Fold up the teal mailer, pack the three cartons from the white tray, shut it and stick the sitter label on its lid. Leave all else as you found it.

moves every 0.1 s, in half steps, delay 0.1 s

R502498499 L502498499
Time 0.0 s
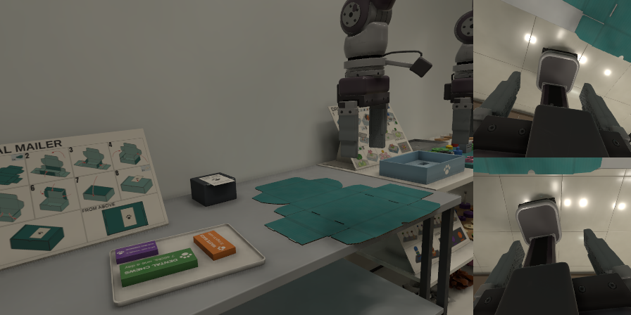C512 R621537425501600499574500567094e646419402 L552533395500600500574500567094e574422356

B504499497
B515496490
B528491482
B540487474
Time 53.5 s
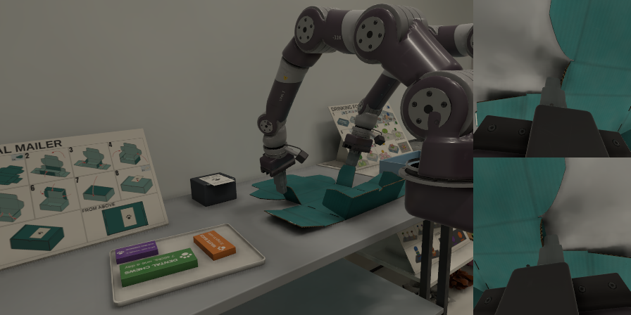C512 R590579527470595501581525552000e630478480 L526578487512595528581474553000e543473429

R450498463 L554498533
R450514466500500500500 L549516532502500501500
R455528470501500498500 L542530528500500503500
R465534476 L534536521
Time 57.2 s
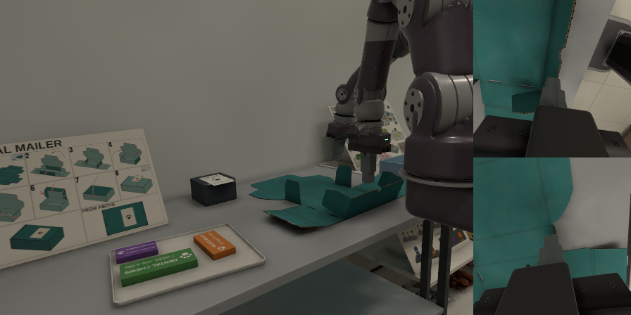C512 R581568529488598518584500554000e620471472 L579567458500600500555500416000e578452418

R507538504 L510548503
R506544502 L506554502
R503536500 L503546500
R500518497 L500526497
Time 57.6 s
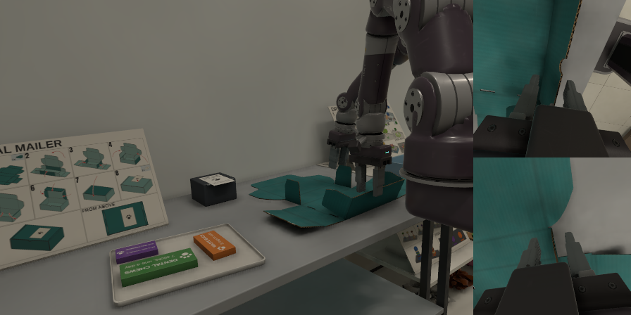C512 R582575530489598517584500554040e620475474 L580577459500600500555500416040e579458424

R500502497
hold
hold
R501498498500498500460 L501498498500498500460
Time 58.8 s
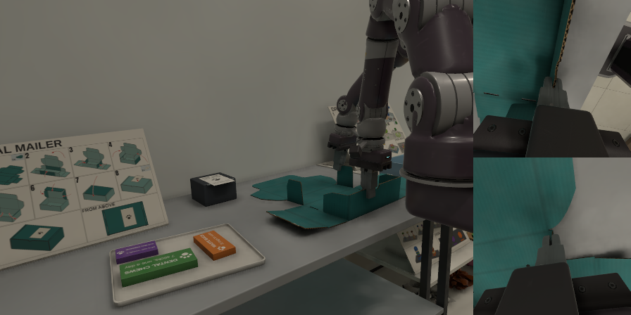C512 R582577529489598516584501555002e619477475 L580578460499600502556503417003e579460425

R468498494503508500500 L448500500496508499500
R471498491501506498500 L449498496498506499500
R484498491500504500500 L468498494500504500500
hold
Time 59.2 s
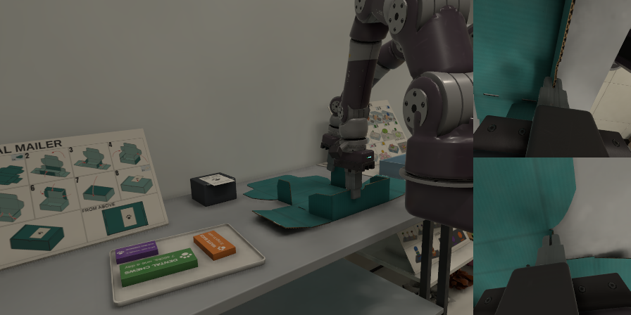C512 R576577528490598518587500550002e616478474 L569578460501600500551499414002e572460426

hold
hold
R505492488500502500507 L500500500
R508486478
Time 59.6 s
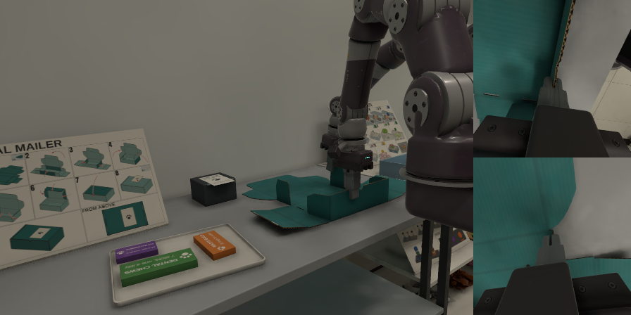C512 R576577528489598519587500549002e616477473 L569578460501600499551499414002e572460426

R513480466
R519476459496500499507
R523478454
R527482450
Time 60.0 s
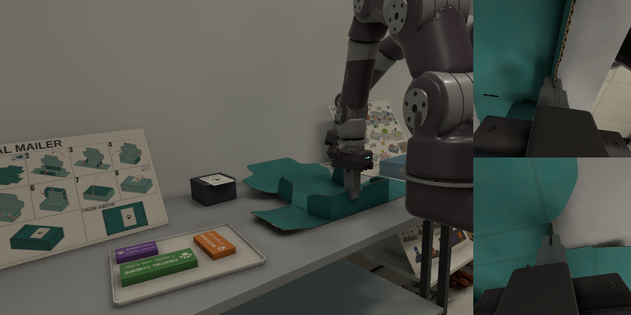C512 R579572522489597520587499549003e618472469 L569578459500600499551499414002e572460426

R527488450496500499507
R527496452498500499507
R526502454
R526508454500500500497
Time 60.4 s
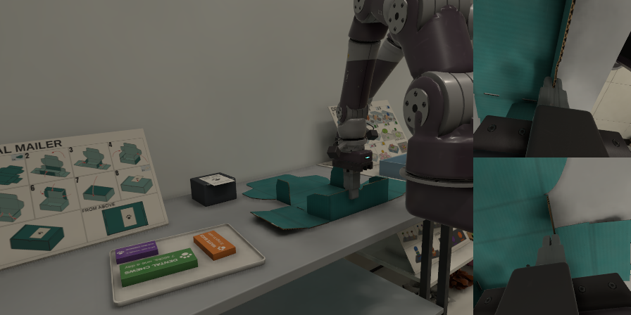C512 R585571511490598519587500549001e621465464 L569578460500600500551500414002e572460426

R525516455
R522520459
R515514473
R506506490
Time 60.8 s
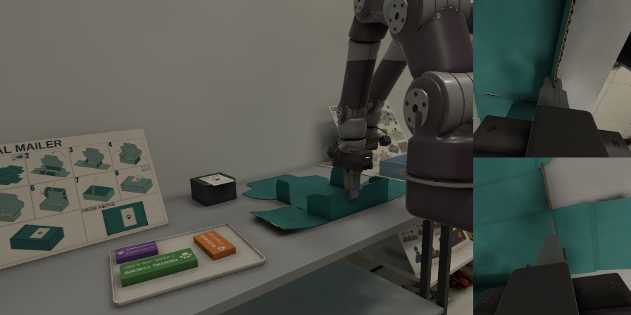C512 R590575503490598519587500549000e623463460 L569578460500600500551500414002e572460426

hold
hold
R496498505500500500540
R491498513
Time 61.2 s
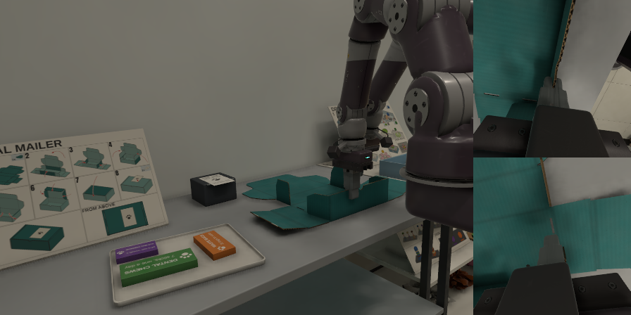C512 R589575503490598519587500549000e623463460 L569578460500600500551500414002e572460426

R480502533
R470504553
R464506564
R460506568
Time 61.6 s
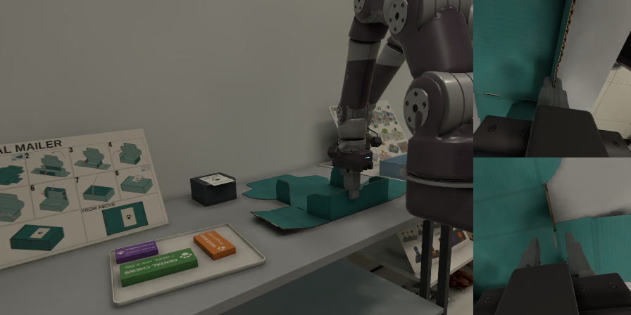C512 R585576511490598518587500549040e620467464 L569578460500600500551500414002e572460426

R460506571
R463506565
R476502540
R494498513502500501500
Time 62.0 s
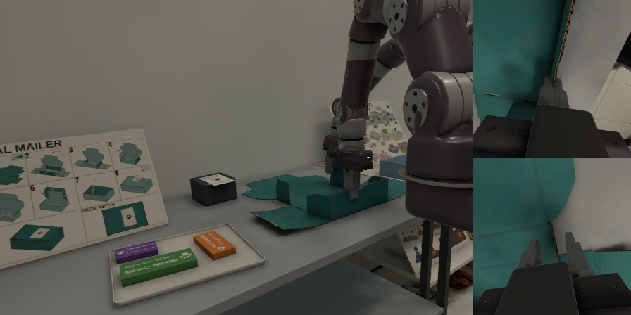C512 R577578526490598518587500549040e616477472 L569578460500600500551500414002e572460426

hold
hold
R500498497500500500496
hold
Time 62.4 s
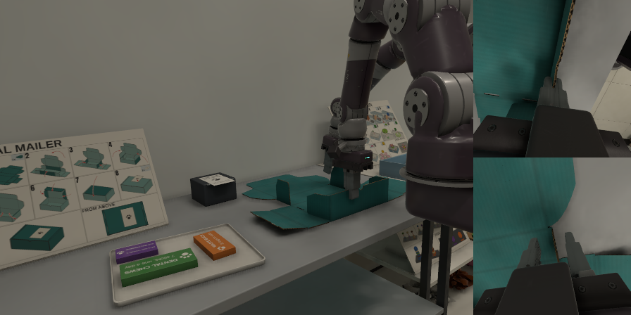C512 R576578527490598518587500549036e616478473 L569578460500600500551500414002e572460426

R500498500500500500496
hold
R501498498502500501496
hold
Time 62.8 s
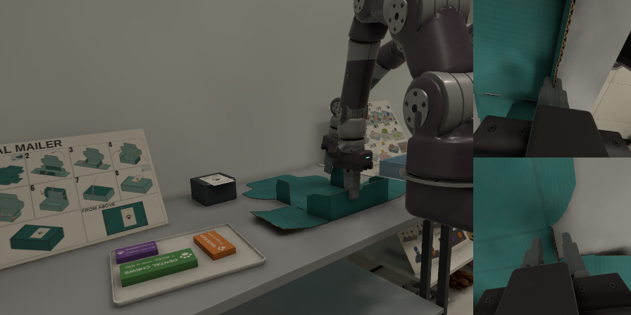C512 R576578527490598518587500549028e616478473 L569578460500600500551500414002e572460426

R500498497500500500496
hold
R501498498500500500496
R501498498
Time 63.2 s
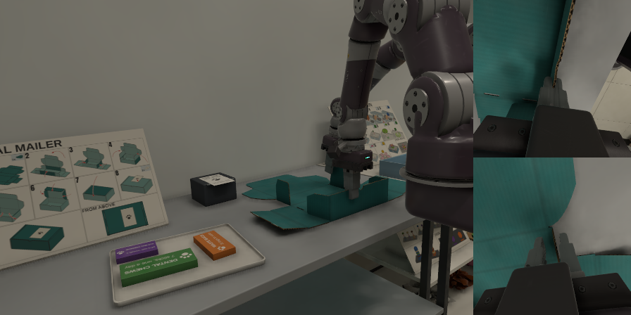C512 R576578527490598518587500549020e616478473 L569578460500600500551500414002e572460426

R501498498500500500496
hold
R500498497500500500496
hold
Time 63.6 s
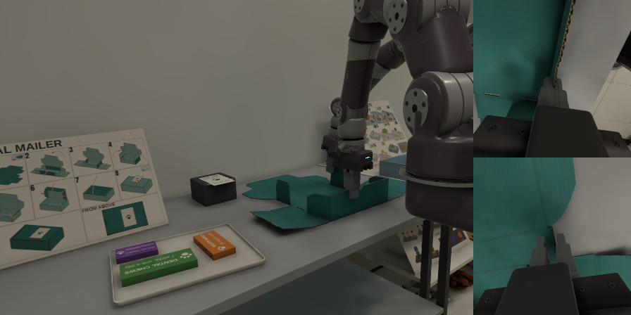C512 R576578527490598518587500549012e616478473 L569578460500600500551500414002e572460426

R501498498500500500497
hold
R500498500500500500497
hold
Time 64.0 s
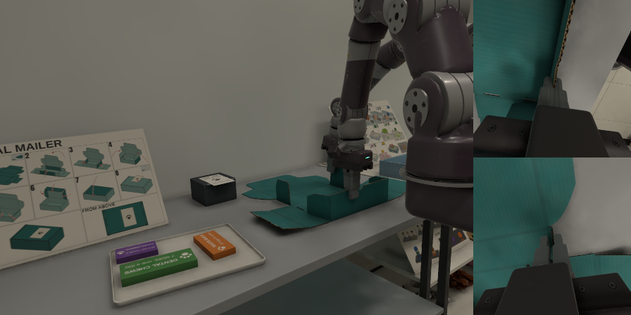C512 R576578527490598518587500549003e616478473 L569578460500600500551500414002e572460426

R500498497500500500497
hold
hold
R501498498500500500506
hold
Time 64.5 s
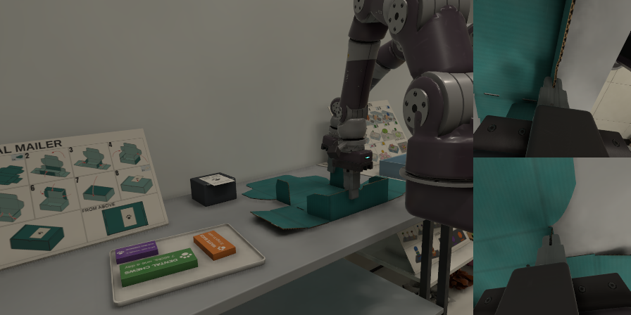C512 R576578527490598518587500550002e616478473 L569578460500600500551500414002e572460426

hold
hold
hold
R502494494
R505490491
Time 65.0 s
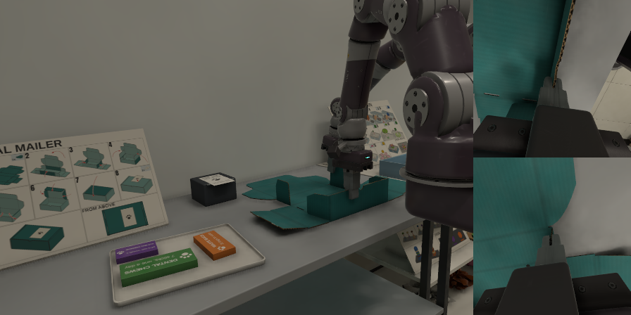C512 R576578527490598518587500550002e616478473 L569578460500600500551500414002e572460426

R509486484500500500500
R512482476
R517480467 L500498500
R520482462
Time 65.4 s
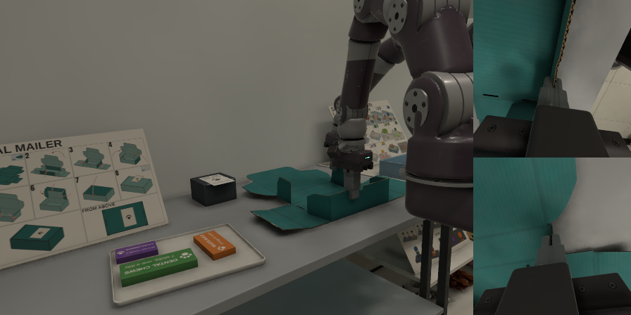C512 R579574523489597520587499550003e618472470 L569578460500600500550500414002e572460425

R521486457
R522488459
R515494470
R506498484
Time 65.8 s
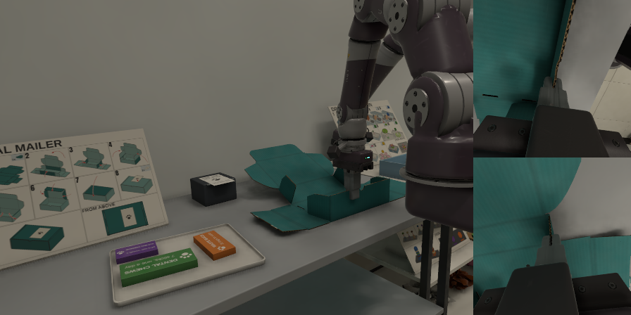C512 R582572517489597520587500549002e620468466 L569578459501600500550499413002e572460425

hold
hold
R512496476496502499500
R522496461496504499500
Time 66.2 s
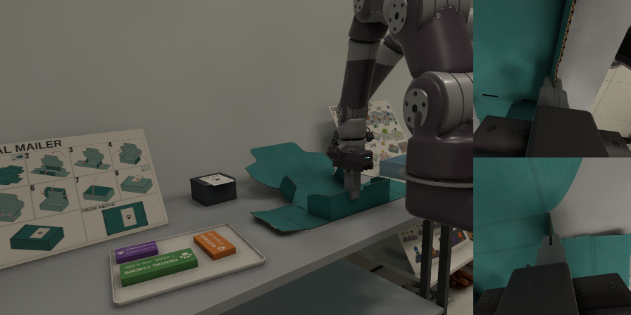C512 R583572516489597520588500548003e620467465 L569578459501600499550499413002e572460425

R525500453
R524506450494500498506
R524512450
R525518453
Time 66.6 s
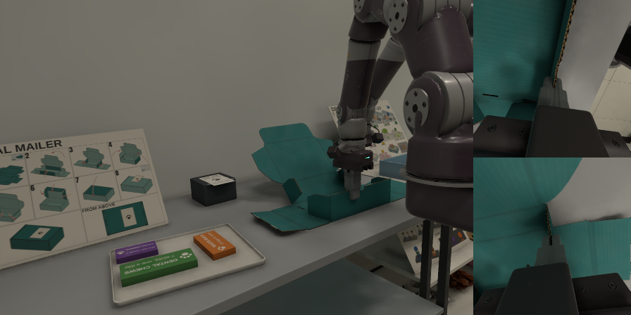C512 R587573509490597521588499547003e622464462 L569578459501600499549499413002e572460426

R522520459
R518520463
R512518471
R508514478
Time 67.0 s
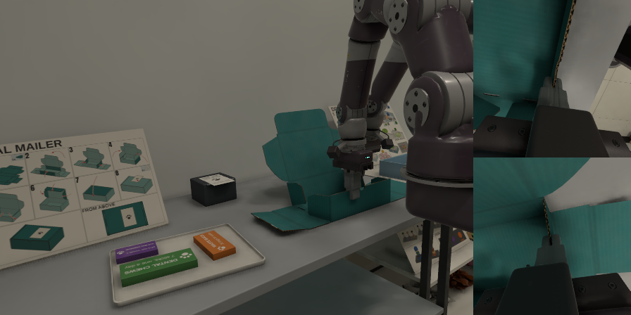C512 R591576502490597521588499547003e623463460 L569578459501600499550498413002e572460426

hold
R503506490496498499500
hold
hold
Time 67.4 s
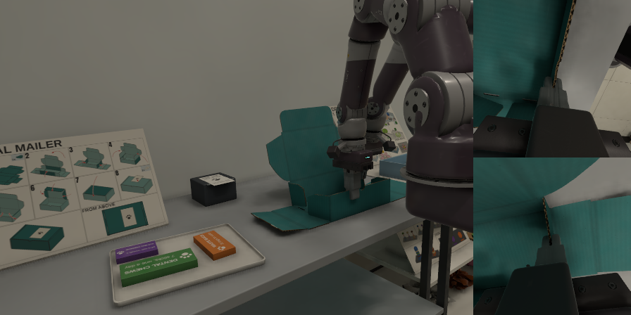C512 R591577501489597520588500547002e623463459 L569578459501600499550498413002e572460426

R505506488
R507510485
R507510485
R505506488
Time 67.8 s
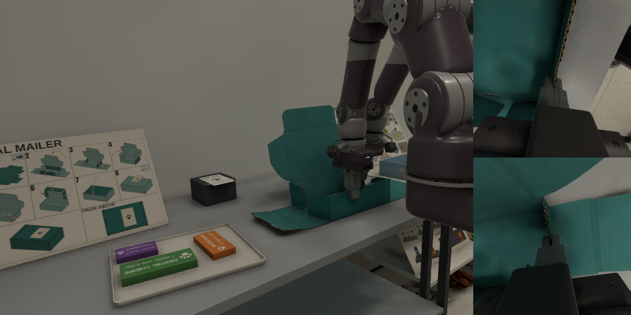C512 R592578500489597520588500547003e623464459 L569578459501600499550498413002e572460426

hold
hold
L504492501504498501540
R502502491497500497506 L504478498503502503540
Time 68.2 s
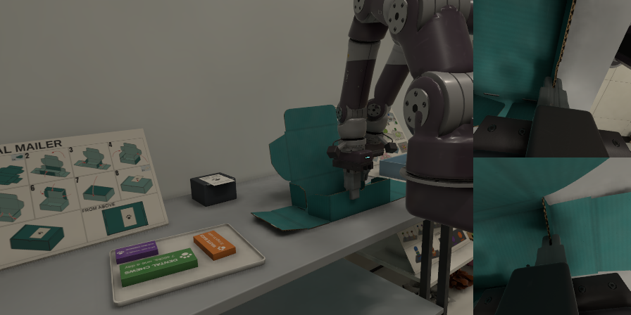C512 R592578500489597520588500547002e623464459 L570578460500600500549499413023e572460425

L485450495502502501540
L459428502500500500537
L431442504
L411470506
